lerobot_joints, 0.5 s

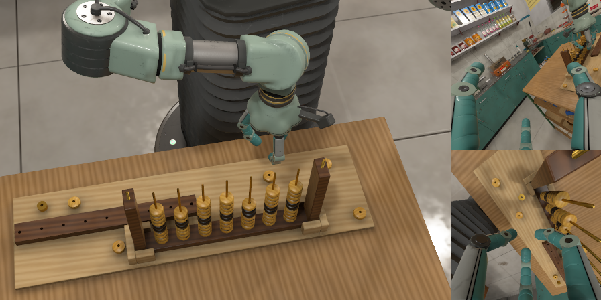R joints 104 31 -105 111 -110 95 -63, 452 -115 995, 0 -1 -100, 38 -92 1, 34, tips 0 -25 147, 22 13 146, -22 12 146. L joints 16 35 35 118 -110 95 -149, 463 328 1140, 67 -74 -7, -74 -67 -4, 142, tips 0 82 147, 71 -41 147, -71 -41 147. Torso joints 384. Camera 1042 -401 2013, -50 17 -85, 31 95 0
{"right_j1.pos": 104.5, "right_j2.pos": 30.5, "right_j3.pos": -104.8, "right_j4.pos": 111.1, "right_j5.pos": -109.7, "right_j6.pos": 94.5, "right_j7.pos": -62.7, "right_grip.pos": 24, "right_thumb_x.pos": 0.0, "right_thumb_y.pos": -25.3, "right_thumb_z.pos": 146.6, "right_index_x.pos": 21.6, "right_index_y.pos": 13.0, "right_index_z.pos": 146.2, "right_middle_x.pos": -21.7, "right_middle_y.pos": 12.4, "right_middle_z.pos": 146.3, "left_j1.pos": 15.5, "left_j2.pos": 35.2, "left_j3.pos": 34.8, "left_j4.pos": 118.4, "left_j5.pos": -109.7, "left_j6.pos": 94.7, "left_j7.pos": -149.4, "left_grip.pos": 100, "left_thumb_x.pos": 0.0, "left_thumb_y.pos": 82.0, "left_thumb_z.pos": 146.6, "left_index_x.pos": 71.1, "left_index_y.pos": -41.0, "left_index_z.pos": 146.5, "left_middle_x.pos": -71.1, "left_middle_y.pos": -41.0, "left_middle_z.pos": 146.5, "t1.pos": 383.7}

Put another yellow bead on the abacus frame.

{"right_j1.pos": 92.1, "right_j2.pos": 27.8, "right_j3.pos": -109.2, "right_j4.pos": 112.3, "right_j5.pos": -120.6, "right_j6.pos": 86.1, "right_j7.pos": -52.3, "right_grip.pos": 24, "right_thumb_x.pos": 0.0, "right_thumb_y.pos": -24.9, "right_thumb_z.pos": 146.6, "right_index_x.pos": 21.7, "right_index_y.pos": 13.2, "right_index_z.pos": 146.2, "right_middle_x.pos": -21.8, "right_middle_y.pos": 12.4, "right_middle_z.pos": 146.3, "left_j1.pos": 15.5, "left_j2.pos": 35.2, "left_j3.pos": 34.9, "left_j4.pos": 118.5, "left_j5.pos": -109.7, "left_j6.pos": 94.7, "left_j7.pos": -149.4, "left_grip.pos": 100, "left_thumb_x.pos": 0.0, "left_thumb_y.pos": 82.0, "left_thumb_z.pos": 146.6, "left_index_x.pos": 71.1, "left_index_y.pos": -41.0, "left_index_z.pos": 146.5, "left_middle_x.pos": -71.1, "left_middle_y.pos": -41.0, "left_middle_z.pos": 146.5, "t1.pos": 383.7}
